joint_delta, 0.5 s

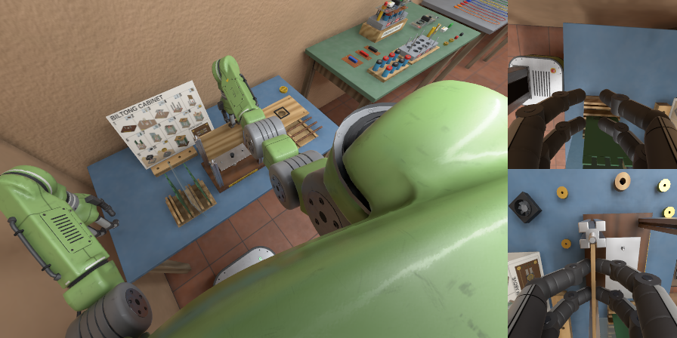R joints 10 37 23 37 140 119 -51, 645 -297 980, 0 1 -100, -100 -1 0, 0, tips 18 -5 145, 18 8 145, -18 8 145, -18 -6 145. L joints 8 -30 91 50 122 145 -63, 459 253 1055, 0 0 -100, 100 6 0, 15, tips 18 15 147, 18 -16 147, -18 -15 146, -18 15 146. Torso joints 836. Base. Camera 88 -36 1664, 39 -27 -88, -56 -83 0

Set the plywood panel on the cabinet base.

R501498506501497508495502t500497500i500503500m500503500r500497500 L500500500500500500500501t500500500i500500500m500500500r500500500 B500500500
